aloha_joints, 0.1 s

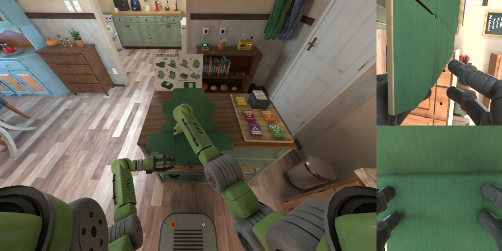R joints -26 7 73 16 28 -104 147, 579 26 921, 20 1 -98, 3 -100 0, 100, tips 18 -58 147, 18 58 146, -18 59 147, -18 -58 147. L joints 27 -33 59 55 122 -130 124, 399 95 908, 18 -96 -21, 5 -20 98, 18, tips 18 17 147, 18 -17 147, -18 -17 146, -18 17 147. Torso joints 738. Base. Head 0 50. Camera 106 1 1581, 64 0 -77, 0 -100 0
[0.468, -0.583, 1.028, 0.954, 2.129, -2.269, 2.171, 0.14, 0.018, 0.017, 0.147, 0.018, -0.017, 0.147, -0.018, -0.017, 0.146, -0.018, 0.017, 0.147, -0.459, 0.125, 1.281, 0.287, 0.487, -1.821, 2.574, 0.79, 0.018, -0.058, 0.147, 0.018, 0.058, 0.146, -0.018, 0.059, 0.147, -0.018, -0.058, 0.147, 0.738, 0.000, 0.000, 0.000, 0.001, 0.874]

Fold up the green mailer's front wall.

[0.450, -0.574, 1.097, 0.930, 2.209, -2.379, 2.279, 0.15, 0.018, 0.018, 0.147, 0.018, -0.018, 0.147, -0.018, -0.018, 0.146, -0.018, 0.018, 0.147, -0.461, 0.082, 1.280, 0.312, 0.480, -1.790, 2.520, 0.79, 0.018, -0.058, 0.147, 0.018, 0.059, 0.146, -0.018, 0.054, 0.148, -0.018, -0.060, 0.148, 0.738, 0.000, 0.000, 0.000, 0.003, 0.874]
